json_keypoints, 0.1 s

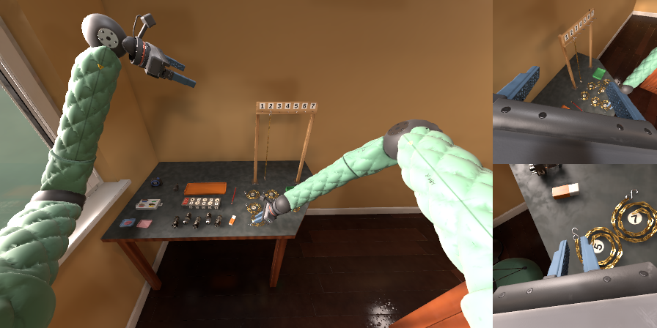R 747 5 60, 11 63 -77, 98 -17 1, 20. L 772 276 761, 64 -62 -45, -77 -55 -34, 110. Camera 156 13 819, 83 7 -55, 9 -100 0
{"right": {"points": [732.7, -70.1, 152.7, 726.7, 8.9, 60.4, 766.3, 1.9, 60.6]}, "left": {"points": [695.3, 350.6, 814.5, 722.6, 240.2, 739.1, 822.1, 311.4, 782.9]}}

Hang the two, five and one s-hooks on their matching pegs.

{"right": {"points": [732.6, -70.8, 148.1, 725.4, 8.2, 55.9, 765.1, 1.6, 55.9]}, "left": {"points": [694.2, 347.9, 815.4, 721.6, 237.6, 739.9, 821.1, 308.7, 783.9]}}
